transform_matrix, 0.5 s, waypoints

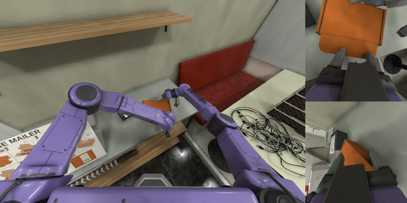R 666 -39 83, 7 85 -53, 62 -45 -64, 80. L 492 -57 85, 57 4 -82, 6 -100 0, 66. Base. Camera 128 0 683, 65 0 -76, 0 -100 0
right matrix: 0.781 0.620 0.073 0.666 0.280 -0.453 0.847 -0.039 0.558 -0.641 -0.527 0.083; gripper: 0.080
left matrix: 0.818 0.061 0.572 0.492 0.050 -0.998 0.035 -0.057 0.573 0.000 -0.820 0.085; gripper: 0.066
base: 0.000 0.000 0.000

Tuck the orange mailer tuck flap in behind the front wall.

right matrix: 0.759 0.651 0.002 0.631 0.347 -0.407 0.845 -0.041 0.550 -0.641 -0.535 0.088
left matrix: 0.819 0.054 0.571 0.467 0.044 -0.999 0.031 -0.058 0.572 -0.001 -0.820 0.053
